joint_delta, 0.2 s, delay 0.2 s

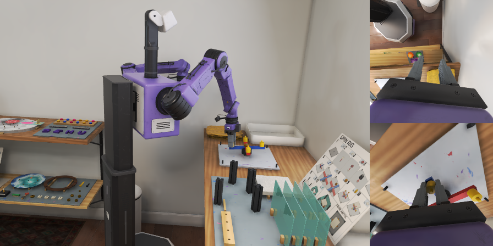R joints 134 -14 20 97 -8 -39 103, 496 -69 72, 8 -5 -100, 81 58 4, 22. L joints 152 84 40 125 -38 -119 34, 386 346 231, 0 0 -100, 71 70 0, 40. Torso joints 744. Base. Camera -494 -1383 666, 45 85 -29, 89 -45 5

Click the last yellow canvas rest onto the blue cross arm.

R487547513481521447478478 L501499501500502498501500 B500500500
